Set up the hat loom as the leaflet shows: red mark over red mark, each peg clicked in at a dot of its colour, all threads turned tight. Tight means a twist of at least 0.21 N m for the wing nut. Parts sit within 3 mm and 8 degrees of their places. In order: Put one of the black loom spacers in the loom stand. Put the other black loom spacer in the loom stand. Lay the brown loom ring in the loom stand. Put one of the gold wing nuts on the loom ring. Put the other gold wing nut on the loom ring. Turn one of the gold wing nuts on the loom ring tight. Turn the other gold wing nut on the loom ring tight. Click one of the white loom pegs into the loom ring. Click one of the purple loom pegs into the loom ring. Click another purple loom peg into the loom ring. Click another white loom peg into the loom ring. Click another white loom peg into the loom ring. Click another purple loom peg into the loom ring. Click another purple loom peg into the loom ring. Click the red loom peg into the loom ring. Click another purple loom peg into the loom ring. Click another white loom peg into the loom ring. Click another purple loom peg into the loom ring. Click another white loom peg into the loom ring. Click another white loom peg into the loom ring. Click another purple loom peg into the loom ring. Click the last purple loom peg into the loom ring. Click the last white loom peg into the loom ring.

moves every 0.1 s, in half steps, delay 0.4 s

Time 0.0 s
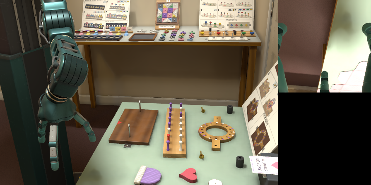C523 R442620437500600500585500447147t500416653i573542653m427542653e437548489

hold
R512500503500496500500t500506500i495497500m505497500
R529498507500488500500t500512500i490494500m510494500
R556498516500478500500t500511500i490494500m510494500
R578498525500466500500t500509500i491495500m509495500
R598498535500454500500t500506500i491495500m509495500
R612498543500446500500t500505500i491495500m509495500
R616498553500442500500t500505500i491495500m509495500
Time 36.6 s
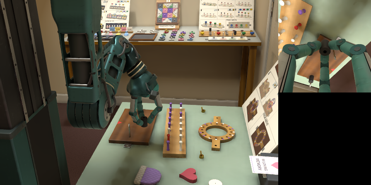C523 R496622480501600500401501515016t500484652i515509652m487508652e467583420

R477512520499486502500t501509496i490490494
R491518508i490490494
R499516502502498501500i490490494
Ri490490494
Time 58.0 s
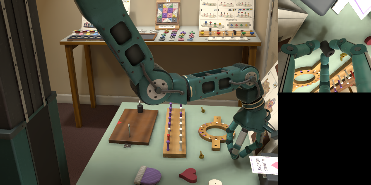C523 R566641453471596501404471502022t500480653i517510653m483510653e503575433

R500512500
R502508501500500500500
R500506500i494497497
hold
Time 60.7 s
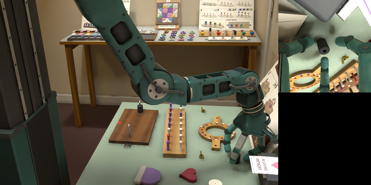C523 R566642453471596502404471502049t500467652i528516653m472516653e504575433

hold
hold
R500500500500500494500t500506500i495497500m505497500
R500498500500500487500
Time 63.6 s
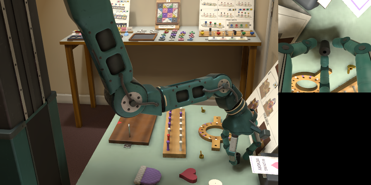C523 R566645453500600500400500503034t500475653i522513653m478513653e487581430

Rt500506500i495497500m505497500
Rt500502499i498499499m502499499
Rt500506497i492495496m508496496
R500500500t500510494i486492492m514492492
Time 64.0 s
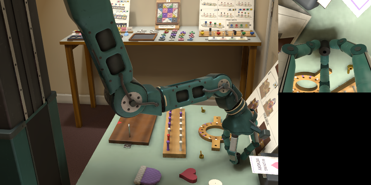C523 R566645453500600500400500503019t500483653i516509653m484509653e487581430

Rt500513493i482490490m517490490
R500494500i483490490
R500486500
R486476506
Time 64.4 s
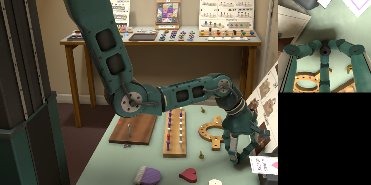C523 R566645453500600500400500503016t500485652i515509653m485509653e487581430

R457466519500498500500
R428462533500496500500
R404464543499494502500
R394466548499494502500
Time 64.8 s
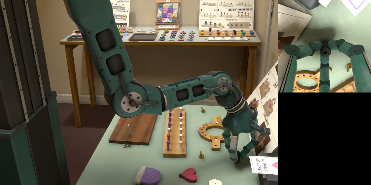C523 R565642454500600500400500503015t500486652i515508653m485509652e486581429

R390468549500494500500
R390470549499494502500
R390470549501494502500
R392470550501494502500
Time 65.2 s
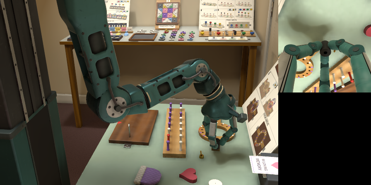C523 R543633464501600500400501499015t500486652i514508653m485509652e474583426

R390470549499494502500
R389470551499494502500
R389472551501494502500
R394474548501494502500
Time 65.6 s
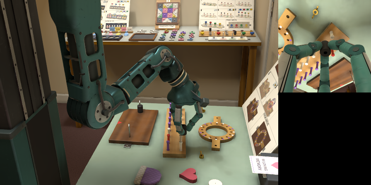C523 R523627473501600500400501495015t500486652i514508653m485509652e466583420

R404478545499494504500
R418486538
R437498531499498502500
R458510521499498502500
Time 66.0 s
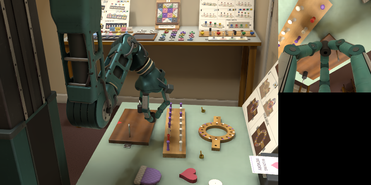C523 R496620484502600500401502490015t500486652i514508653m485509652e467583420

R481518509
R496516501
hold
Rt500511495i482491490m517491490
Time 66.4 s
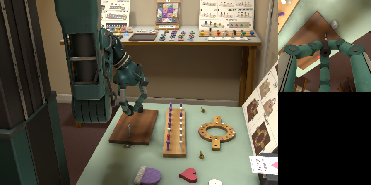C523 R485620490501600500401501488015t500486652i514508653m485509652e467583426

Ri482491490m517491490
Ri482491490m517491490
R502508501i482491490m517491491
R504522499i482491490m517491491
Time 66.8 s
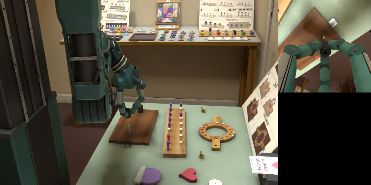C523 R484622490500600500401500488015t500486652i514508653m485508652e467583425

R504530499i482491490m517491491
R502528501i482491489m517491490
R500522500i482491490m517491490
R500522500i482491490m517491490
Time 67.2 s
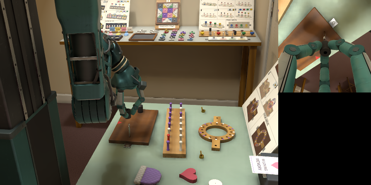C523 R485624490500600500401500488015t500485652i514508653m485508652e467583425

R500526500i483492490m517491490
R502534501i483492490m517491490
R502540501i482492490m517491490
R500542500i482492490m517492491
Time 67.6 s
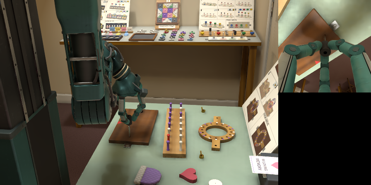C523 R485630490500600499401500488015t500485652i514508652m485508652e467583423

R500536500i482492490m517492491
R500526500i482492490m517492491
R500516500i482492490m517492490
Ri482492490m517492490
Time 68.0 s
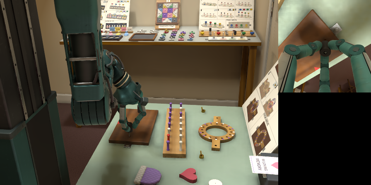C523 R485638490500600499401500488015t500485652i514508652m485508652e467583423

Ri482492490m517492491
Ri482492490m517492491
Ri482492490m517492491
Rt500506498i491496496m509496496
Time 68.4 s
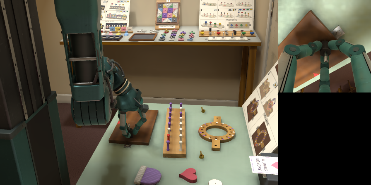C523 R485641490500600500401500488015t500485652i514508652m486508652e467583422

R500500500t500499500i499500500m501500500
Ri501500500m499500500
R500500500t500498500i501501500m499501500
R500490500t500498500i501501500m498501500
R500472500t500497500i502501500
R510462501t500491500i507504500m493504500
R527460502500504500500t500486500i511506500m489507500
R547466503500508500500t500483500i514508500m485509500
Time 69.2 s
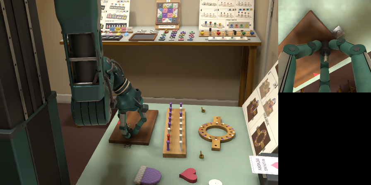C523 R485641490500600500401500488020t500483652i516510653m484509653e467583422

R569476506500512500500t500482500i516509500m484509500
R583488508500512500500t500482500i516509500m483510500
R588496507500512500500t500482500i517510500m483510500
R588500507501510498500t500482500i517510500m483510500
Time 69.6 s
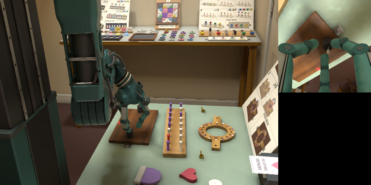C523 R491633491500600500400500491045t500469653i526515653m473515653e468583424

R586502506501510498500t500482500i517510500m484509500
R586502506499512498500t500483499i516509499m484509499
R588502507499512498500t500483500i515509499m485509499
R588502507501512498500t500488500m490506499
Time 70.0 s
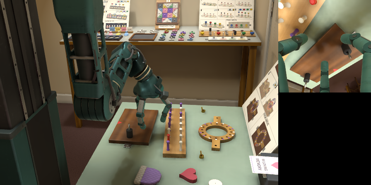C523 R507631492499600500400499499085t500449653i543525653m456526653e470583430

R586502506501512498500t500493500m495503500
R586502506501512498500
R586502506501512498500t500501500
R584502506501510498500t500501500
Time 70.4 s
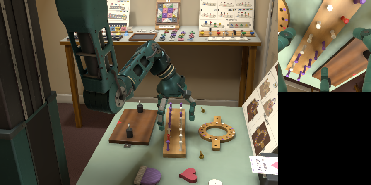C523 R528632494499600500400499508133t500425653i564537653m435537652e478581439

R579504507501510498500
R569506506501510498500
R555510504501508498500
R539510503
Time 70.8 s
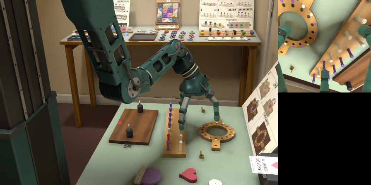C523 R545632495499600500401500516136t500423653i566538652m434538653e488577447

R525510501500504500500
R510508501
R504504501
R500502500
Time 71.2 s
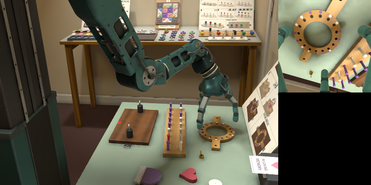C523 R559634496500600500402500522136t500424653i566538652m434538653e497572452

hold
hold
R500516500
R500534500
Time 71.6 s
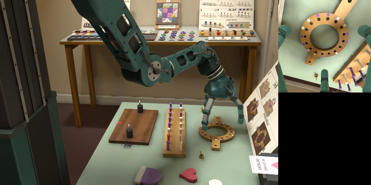C523 R561636496500600500403500524136t500424653i566538652m434538653e498571453

R500544500
R500546500
R500536500
R500520500
R500508500
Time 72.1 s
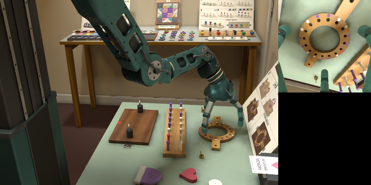C523 R561640496500600500403500524136t500424653i566538652m434538653e499571454

hold
hold
Rt500503500i498499500m502499500
Rt500508500i493496500m507496500
